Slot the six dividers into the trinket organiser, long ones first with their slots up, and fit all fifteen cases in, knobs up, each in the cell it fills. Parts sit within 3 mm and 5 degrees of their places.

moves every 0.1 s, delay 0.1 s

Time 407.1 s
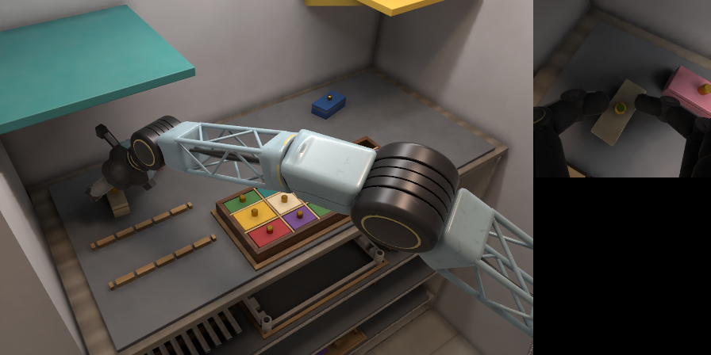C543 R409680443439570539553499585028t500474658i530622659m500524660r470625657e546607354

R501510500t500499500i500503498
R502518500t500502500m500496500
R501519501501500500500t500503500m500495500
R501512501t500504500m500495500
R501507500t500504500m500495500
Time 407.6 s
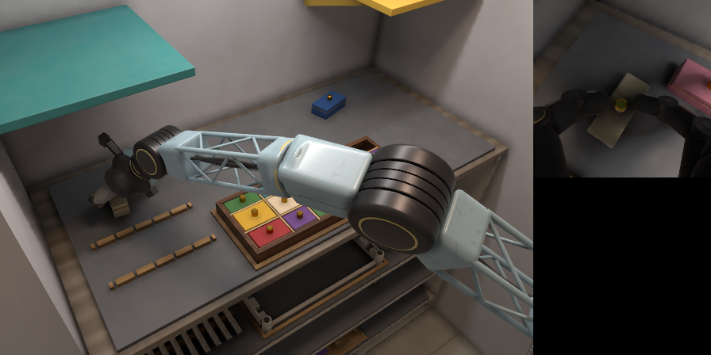C543 R410686443439569539553499585024t500474658i530624657m500522660r470625657e545608354

Rt500504500m500495500
Rm500495500
Rt500503500m500495500
Rt500503500m500501500
Rt500504501m500501500
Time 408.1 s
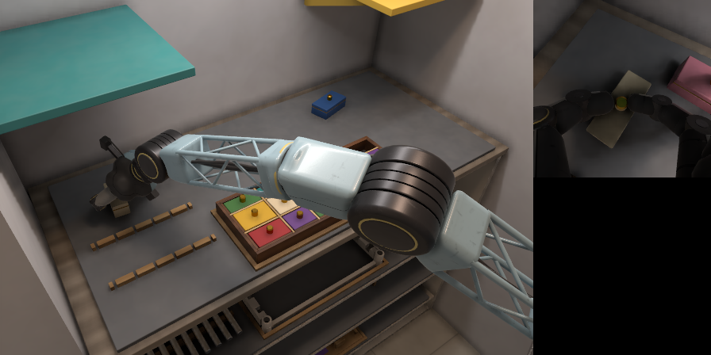C543 R410687443439569539553499585014t500479658i530625657m500516660r470625657e545609354

Rt500501500
Rt500502499i500498502m500491496r500498502
Rt500504498i500502498m500487494r500502498
Rt500504498i500502498
Rm500491495r500503497
Rr500503497
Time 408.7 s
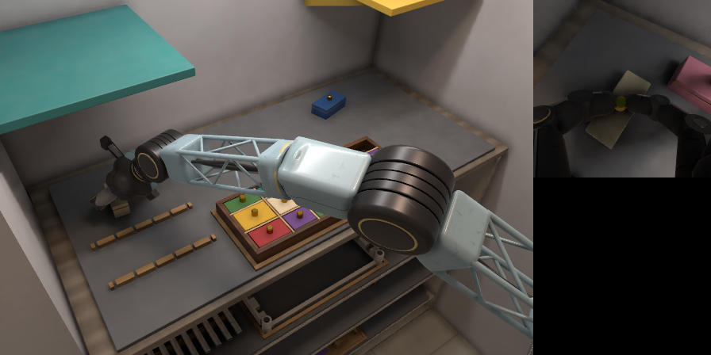C543 R410687443439569539553499585010t500481657i530626656m500514660r470625656e545609354

R500502500
Rt500503499
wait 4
R504493502500497500500
R510485504500494500500
R524482510500491500500
R535487513499488499500e535470529
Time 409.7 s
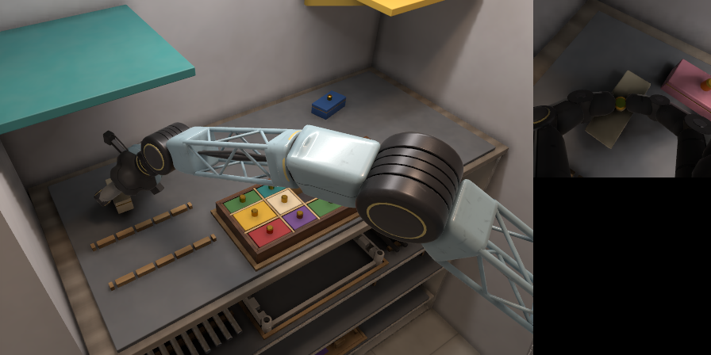C543 R413683444437569536548498588010t500481657i530626655m500514660r470626656e548606357

R541491516499486500500e538472532
R541494516499485500500e538476532
R542497516499484500500e536481531
R545498517499484500500e533485528
R547499518499483500500e530488525
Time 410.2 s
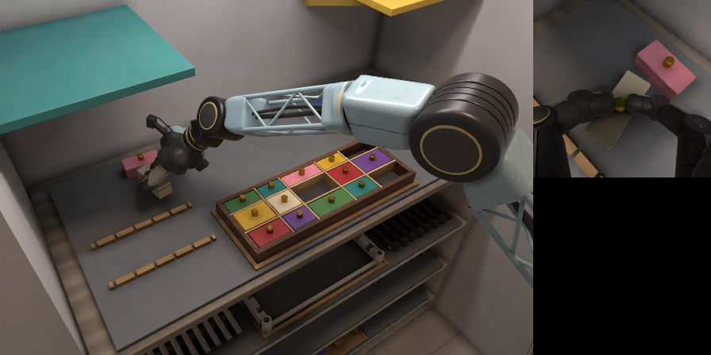C543 R434680451430569519524498597010t500481657i530626655m500514659r470626656e567592372

R548498519499483500500e530491527
R549499520499482500500e531494530
R551499521499482500500
R551500521499482500500
R551500521499481500500
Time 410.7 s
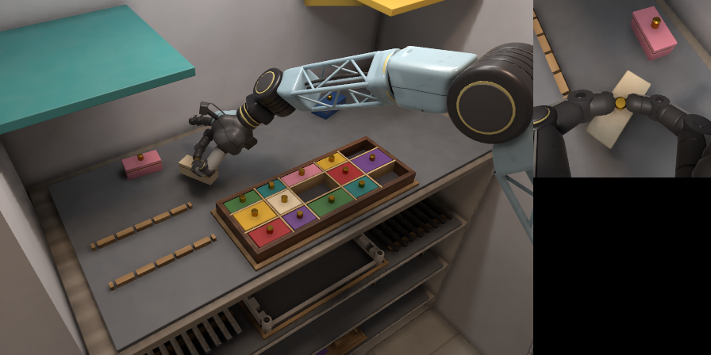C543 R460680461428569497493498600010t500481657i530626655m500514659r470626656e584587386

R552500521499481500500
R552503521499482500500
R550505520499482500500
R541511517499484499500
R530518512499487499500
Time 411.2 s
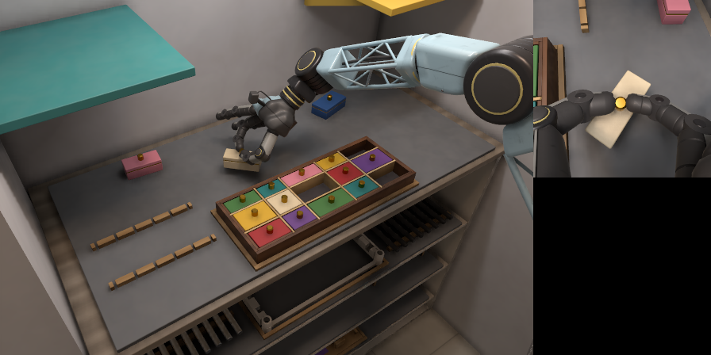C543 R487681471433569474462498592010t500481657i530626655m500514659r470626656e596590401

R516517506499492500500
R507511503
R501504500500499500500
hold
hold
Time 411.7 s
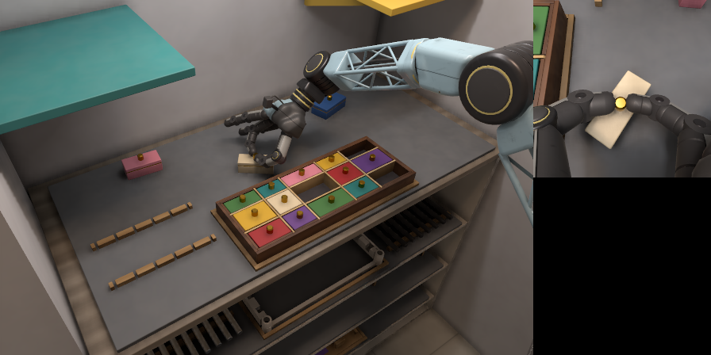C543 R493687473436569467453498588010t500481657i530626655m500514659r470626656e598595408

R500501500500500499500
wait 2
R500502500t500503499m500493496
R500503500t500501500m500497499r500501499
Rt500499500m500500501r500501500
Rm500501500
Rt500499500
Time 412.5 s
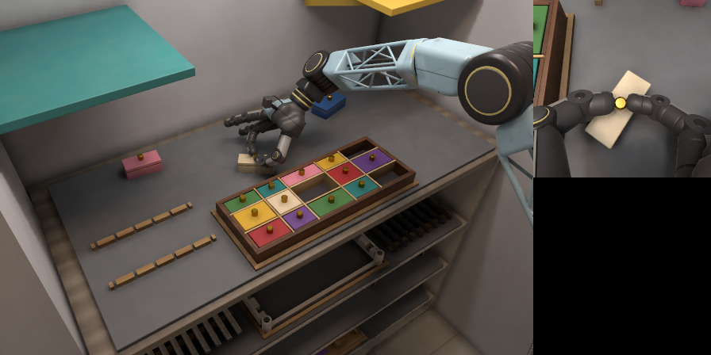C543 R493687473436570467453499588011t500480657i530626655m500514660r470626656e598595408

Rt500498500m500501499
Rt500497501m500502500
Rt500492502m500508500r500500501
Rt500490503i500499501m500511501r500499501
Rt500490503m500511500
Rt500491503m500508500r500498502
